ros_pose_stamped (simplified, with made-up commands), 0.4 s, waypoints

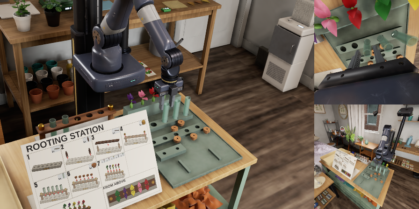R 506 60 113, 0 0 -100, -1 100 0, 39. Base. Camera 1536 -715 1019, -67 47 -58, 53 85 8
pose: {position: {x: 0.5062, y: 0.0605, z: 0.1133}, orientation: {x: 0.004, y: -1.000, z: -0.001, w: 0.001}}
gripper: {position: 0.0389}
base: {forward: 0.0000, left: 0.0000, turn_left: 0.000}

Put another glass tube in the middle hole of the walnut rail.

pose: {position: {x: 0.5055, y: 0.0609, z: 0.1134}, orientation: {x: 0.004, y: -1.000, z: 0.000, w: 0.002}}
gripper: {position: 0.0000}
